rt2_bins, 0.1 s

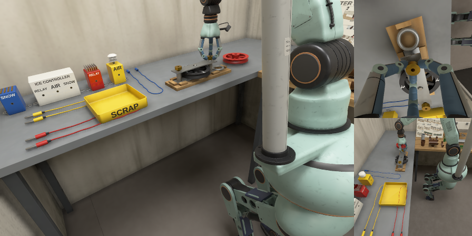R 466 18 892, 0 0 -100, -80 59 0, 25, tips 0 -21 146, 18 10 145, -18 11 146. Base. Camera -373 559 1180, 78 -32 -53, -42 -90 -8

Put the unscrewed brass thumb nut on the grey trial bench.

0 128 128 128 128 128 162 236 128 128 128 128 128 128 128 128 128 128 128 128
